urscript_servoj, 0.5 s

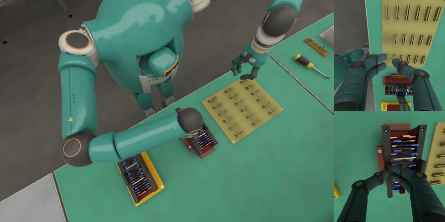R joints 87 43 -68 104 90 -85 -12, 422 -37 88, -1 13 -99, 1 99 13, 3, tips 0 -9 144, 12 11 145, -12 10 146. L joints 131 88 -113 128 -68 75 56, 345 262 187, 1 0 -100, 100 -2 1, 11, tips 0 15 145, 12 -14 146, -12 -14 147. Torso joints 480. Base. Camera 500 -175 713, -32 17 -93, 53 85 -3
servoj([1.5208, 0.7587, -1.1854, 1.8148, 1.5643, -1.4855, -0.2052]) # right
rq_move(249) # right
set_thumb([0.000, -0.009, 0.144]) # right
set_index([0.012, 0.011, 0.145]) # right
set_middle([-0.012, 0.010, 0.146]) # right
servoj([2.2848, 1.5273, -1.9697, 2.2293, -1.1852, 1.3137, 0.9722]) # left
rq_move(232) # left
set_thumb([0.000, 0.015, 0.145]) # left
set_index([0.012, -0.014, 0.146]) # left
set_middle([-0.012, -0.014, 0.147]) # left
set_torso([0.480])
set_base([0.000, 0.000, 0.0000])

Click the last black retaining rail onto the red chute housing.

servoj([1.5190, 0.7562, -1.1863, 1.8112, 1.5656, -1.4867, -0.2065]) # right
rq_move(255) # right
set_thumb([0.000, -0.004, 0.141]) # right
set_index([0.012, 0.007, 0.144]) # right
set_middle([-0.012, 0.006, 0.144]) # right
servoj([2.2807, 1.5245, -1.9716, 2.2280, -1.1859, 1.3111, 0.9714]) # left
set_thumb([0.000, 0.014, 0.145]) # left
set_index([0.012, -0.013, 0.146]) # left
set_middle([-0.012, -0.013, 0.147]) # left
set_base([0.000, 0.000, -0.0003])
